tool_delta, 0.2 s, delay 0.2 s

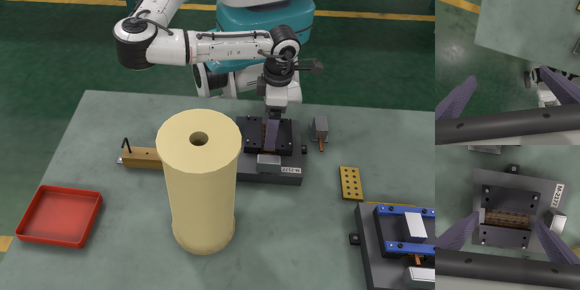R 137 706 660, 0 100 0, -9 0 -100, 112. L 606 497 810, 0 100 0, -94 0 -34, 128. Base. Camera 790, 0 76 65, 100 0 0

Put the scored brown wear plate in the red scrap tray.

R500500530500500500500 B500500500
